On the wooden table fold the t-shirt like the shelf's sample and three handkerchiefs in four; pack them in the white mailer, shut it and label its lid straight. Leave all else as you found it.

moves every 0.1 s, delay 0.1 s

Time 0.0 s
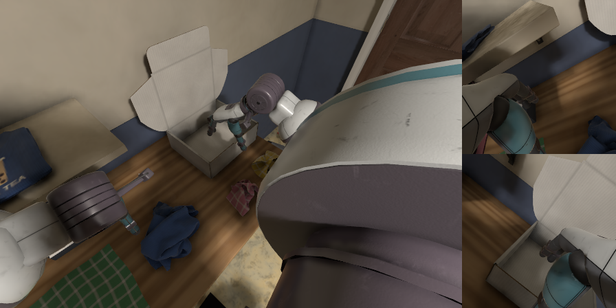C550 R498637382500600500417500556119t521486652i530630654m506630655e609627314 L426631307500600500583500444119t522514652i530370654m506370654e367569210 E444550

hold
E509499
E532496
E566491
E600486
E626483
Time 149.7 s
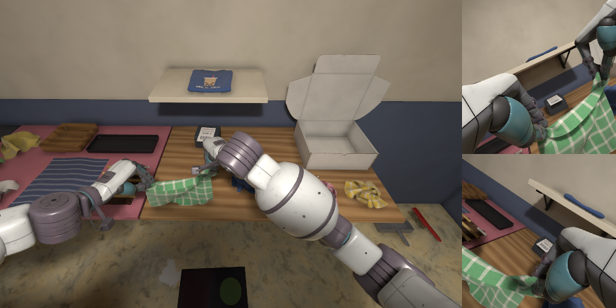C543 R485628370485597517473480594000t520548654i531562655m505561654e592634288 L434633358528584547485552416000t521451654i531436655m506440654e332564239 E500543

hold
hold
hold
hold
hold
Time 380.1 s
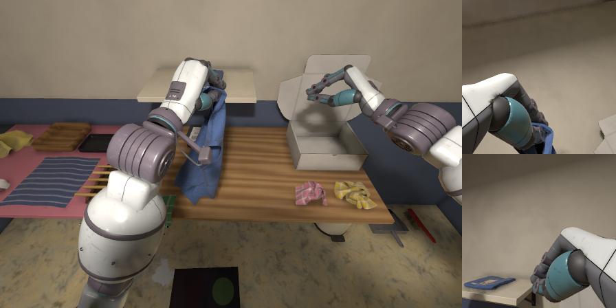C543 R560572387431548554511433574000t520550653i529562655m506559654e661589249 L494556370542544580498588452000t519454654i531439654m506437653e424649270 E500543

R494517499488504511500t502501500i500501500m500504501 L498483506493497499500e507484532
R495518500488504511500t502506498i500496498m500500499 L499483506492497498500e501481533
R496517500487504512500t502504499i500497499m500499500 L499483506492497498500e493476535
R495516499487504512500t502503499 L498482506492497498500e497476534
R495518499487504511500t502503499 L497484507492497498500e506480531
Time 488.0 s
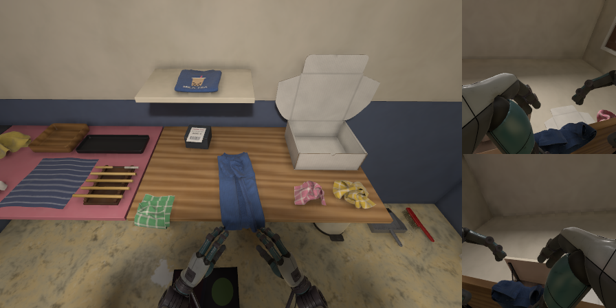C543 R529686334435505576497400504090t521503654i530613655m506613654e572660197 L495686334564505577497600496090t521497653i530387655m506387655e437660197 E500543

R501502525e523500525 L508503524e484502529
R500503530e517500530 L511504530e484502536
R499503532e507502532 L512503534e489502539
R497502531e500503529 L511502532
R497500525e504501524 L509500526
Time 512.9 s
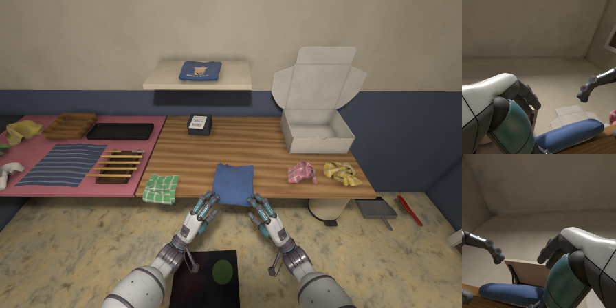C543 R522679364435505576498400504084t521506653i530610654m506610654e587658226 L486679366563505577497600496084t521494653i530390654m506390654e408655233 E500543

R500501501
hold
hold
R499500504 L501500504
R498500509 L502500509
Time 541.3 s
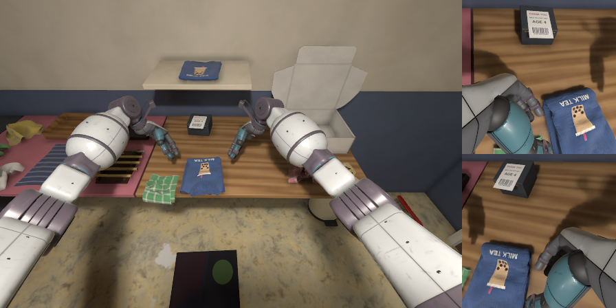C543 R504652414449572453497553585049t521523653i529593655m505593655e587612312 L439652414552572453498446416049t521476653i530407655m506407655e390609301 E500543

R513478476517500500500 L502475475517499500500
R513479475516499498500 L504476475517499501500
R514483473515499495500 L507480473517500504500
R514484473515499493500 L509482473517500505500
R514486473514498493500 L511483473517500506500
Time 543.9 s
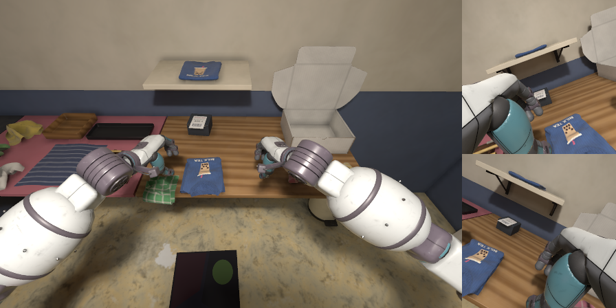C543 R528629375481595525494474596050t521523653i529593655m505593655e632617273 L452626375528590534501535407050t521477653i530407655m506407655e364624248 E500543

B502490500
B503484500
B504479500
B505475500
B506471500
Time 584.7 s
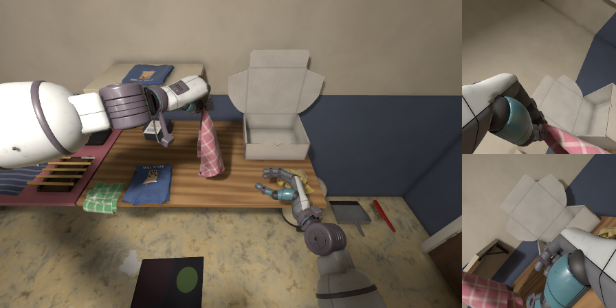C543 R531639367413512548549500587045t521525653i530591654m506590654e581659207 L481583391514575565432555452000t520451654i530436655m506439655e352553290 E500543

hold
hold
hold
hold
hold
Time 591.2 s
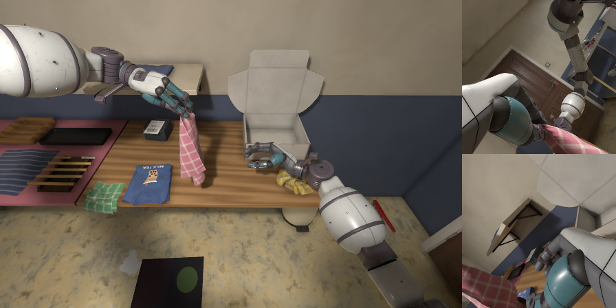C543 R520638392401510486486500599045t521525653i530591654m506590654e605642264 L466584386567574503435556552000t519451654i530437655m506439655e370523307 E500543

hold
R493501497500500502500t500503500m500499500
R484502493499501505500t500505500i500496500m500496500
R472503487499501508500 L500500500
R465501484499501510500i500496500m500496500
R460502482499501511500t500503499i500499500m499500500
R461502482498501511500t500507499i500497500m500499500e469518484
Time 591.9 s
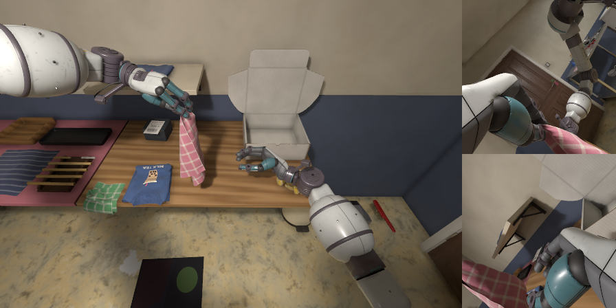C543 R508638387401498487487500599036t522530653i530587654m506586654e594650257 L466584386567574503435556552000t519451654i530437655m506439655e370523307 E500543

R461503482498501511500t499500500i500501500m500501500e468516484
R463502483499501511500t500502500i500498500m500498500
R468501486499500509500t500497500i500500501m500499500
R477502490499500506500t500498500i500499500
R488501495
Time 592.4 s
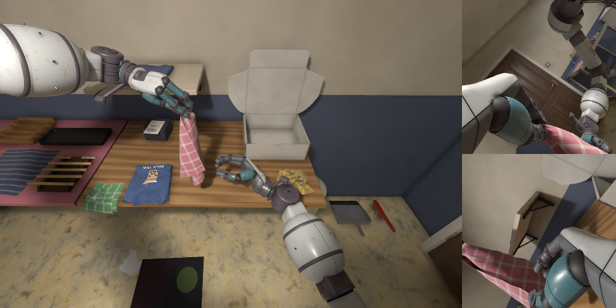C543 R490639379403480488488500599032t521533653i530585655m506585654e578657250 L466584386567574503435556552000t519451654i530437655m506439655e370523307 E500543

R497501498500500501500
hold
hold
hold
R497499499
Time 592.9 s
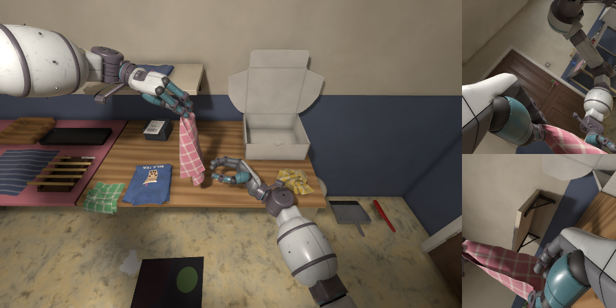C543 R488639378403479489488500599033t521531653i530585654m506585654e577657249 L466584386567574503435556552000t519451654i530437655m506439655e370523307 E500543

R493499498
R490498497500500501500
R488498496
R487497496e501500501
R486497497e505499503
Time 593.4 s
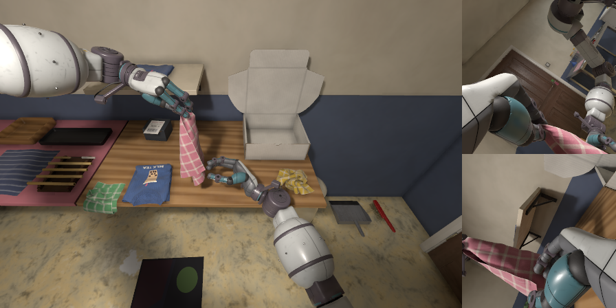C543 R484638376403478489488500599034t521531653i530585654m506585654e575658249 L466584386567574503435556552000t519451654i530437655m506439655e370523307 E500543

R487497498e506498505
R487497498e504498504
R489497499
R491498499
hold
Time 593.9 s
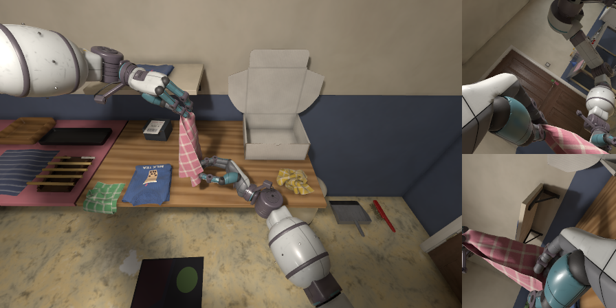C543 R477636375403478489488500599034t521531653i530585654m506585654e576657251 L466584385567574503435556552000t519451654i530437655m506439655e370523307 E500543

R499499500
hold
hold
hold
hold
hold
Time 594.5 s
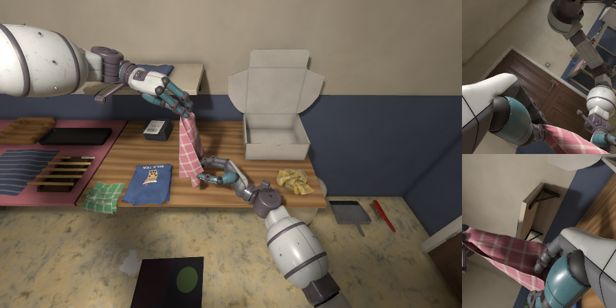C543 R477636375403478489488500599034t521531653i530585654m506585654e576657251 L466584385567574503435556552000t519451654i530437655m506439655e370523307 E500543

Rt500501500i500499500m500499500
Rt500504500i500496500m500496500
hold
Rt500504500i500496500m500496500
Rt500503500i500496500m500495500
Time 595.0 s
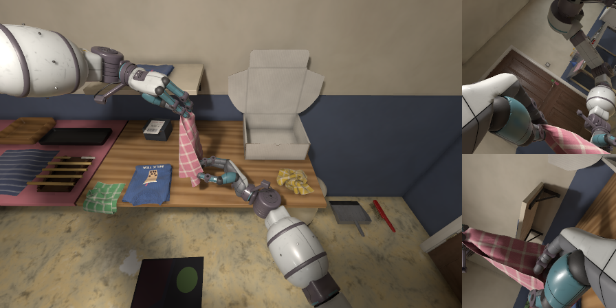C543 R477636375403478489488500599028t521534653i530582654m506582654e576657251 L466584385567574503435556552000t519451654i530437655m506439655e370523307 E500543

Rt500503500i500496500
Rt500503500i500496500m500495500
Rt500503500i500495500m500495500
Rt500504500i500495500m500495500
Ri500495500m500495500
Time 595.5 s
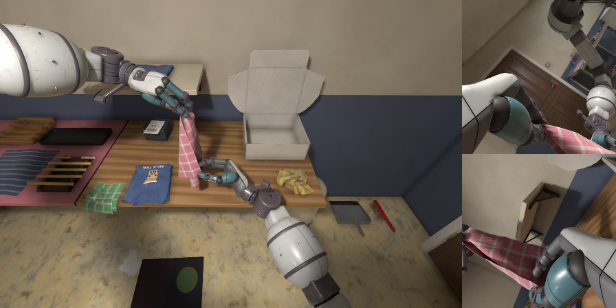C543 R477636375403478489488500599017t522538653i530576655m506576654e576657251 L466584385567574503435556552000t519451654i530437655m506439655e370523307 E500543

Rt500504500i500495500m500495500
Rt500504500i500495500m500495500
Rt500504500i500495500m500495500
Rt500504500i500495500m500495500
Rt500504500i500495500m500495500
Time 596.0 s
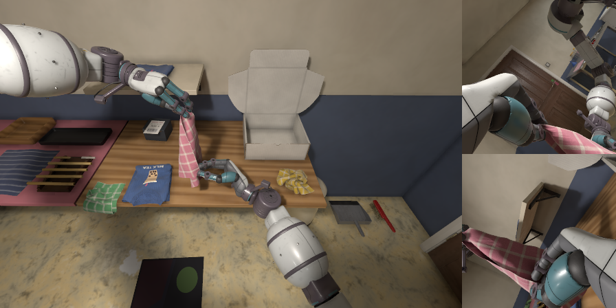C543 R477636375403478489488500599003t522544653i530568655m506567654e576657251 L466584385567574503435556552000t519451654i530437655m506439655e370523307 E500543

Rt500504500i500494500m500495500
Rt500504500i500494499m500495500
Rt500505500
Rt500505500
Rt500506500
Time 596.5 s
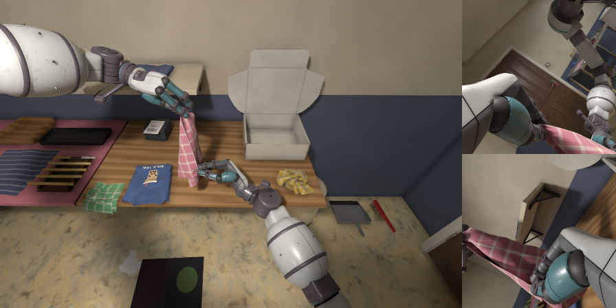C543 R477636375403478489488500599000t522548654i530563655m506561655e576657251 L466584385567574503435556552000t519451654i530437655m506439655e370523307 E500543

Rt500508499
Rt500508497i500495498m500497498
Rt501513495i499490496m501496497
Rt502517493i499487495m501494497
hold
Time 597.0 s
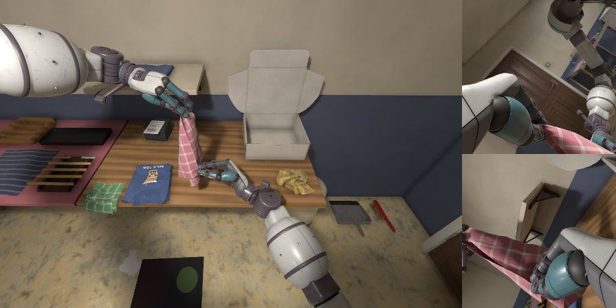C543 R477636375403478489488500599000t521550654i530563655m506561654e576657251 L466584385567574503435556552000t519451654i530437655m506439655e370523307 E500543

hold
Rt502516495
hold
hold
hold
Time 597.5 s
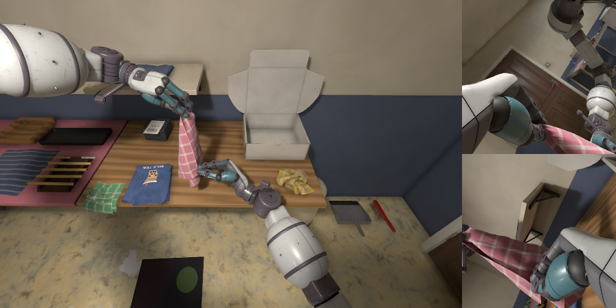C543 R477636375403478489488500599000t521551654i530563655m506560654e576657251 L466584385567574503435556552000t519451654i530437655m506439655e370523307 E500543

hold
hold
hold
hold
hold
hold
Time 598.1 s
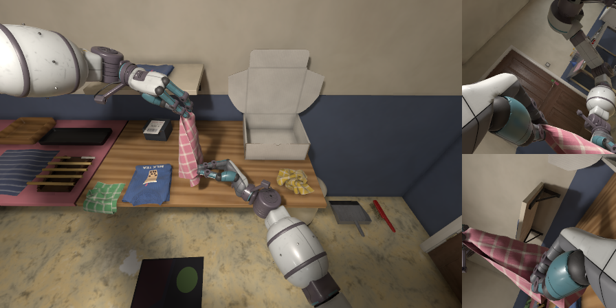C543 R477636375403478489488500599000t521551654i530563655m506560654e576657251 L466584385567574503435556552000t519451654i530437655m506439655e370523307 E500543

hold
hold
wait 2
R506499499499502498500 L502501501501499501500
R512497498497505496500 L505502502502497502500
R521495496496508494500 L510503502502495503500
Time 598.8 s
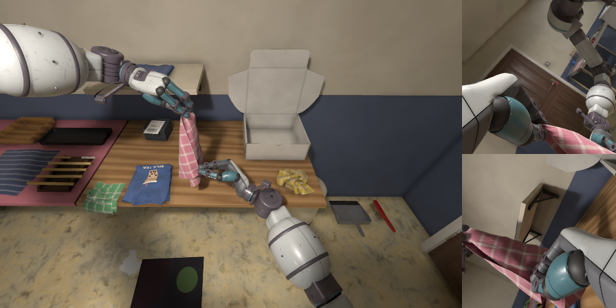C543 R479636375402480492492502600000t521551654i530563655m506560654e581656249 L467584386566575505434554552000t519451654i530437655m506439655e370522306 E500543

R526494494496510493500 L512504503502493504500
R524495495496510494500 L511503503502494504500
R518497496497508495500 L508502503502495503500
R514498498497506495500e547475512 L506503502502496502500
R513495497498505496500e537479507 L505504503502496502500
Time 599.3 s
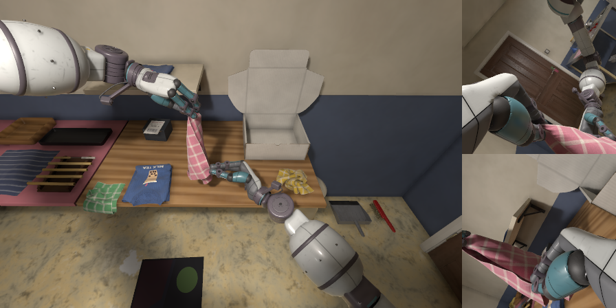C543 R489634374401491509508509599000t521551654i530563655m506560654e607646250 L472586388560579514426548547000t519451654i530437655m506439655e369520306 E500543

R514493495498505497500e506501485 L507502503502496502500e496504497
R515494495497506496500e478520466 L508502502502495502500e496505497
R516496496496507495500e465527460 L507503501501495502500
R519493496497509494500e459525460 L510502503502494503500
R523494494496511493500e456523460 L514505506503493504500
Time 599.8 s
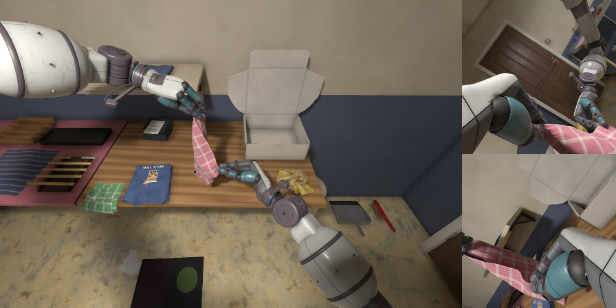C543 R498631372402500520520513597000t521551654i530563655m506560654e599653236 L476588390555581521420544541000t519451654i530437655m506439655e369520305 E500543

R525494494495512492500e456520463 L518506507503492504500
R524492493495512492500e458515470 L518506506503492504500
R522491493495512492500e463511476 L518506506503492504500
R521491492495512492500e474507482 L517506507503492504500
R520492492495512492500e486504488 L518507507503492504500
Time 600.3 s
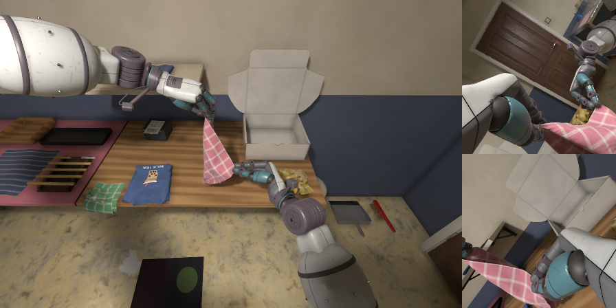C543 R511628369410516540543517589000t521551654i530563655m506559654e580660221 L485592394545583533412536531000t519451654i530437655m506439655e372516307 E500543

R519491493495512492500e494502493 L520507508503492504500
R517491492495511492500e497500497 L523507508503492504500
R515490491495511492500e499500500 L525507508503493504500
R513490491495511491500e500500503 L525509509503492504500
R511489491495511491500e494501505 L526510509503492504500
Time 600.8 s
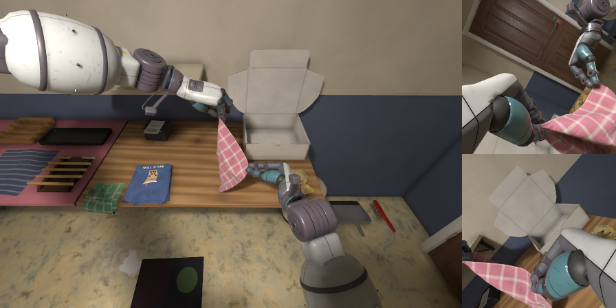C543 R521624365424532556563517576000t521551654i530563655m506559654e579661219 L496596399534584542406527520000t519451654i530437655m506439655e380511312 E500543

R511488491495511492500e495501509 L527508509503492504500
R510489491495511492500e500500513 L527508509503492504500
R510489492495511491500e498500516 L528509509503492504500
R509488493495511491500e498499520 L529509508503493504500
R507488494494511492500e502497526 L530511507503493504500
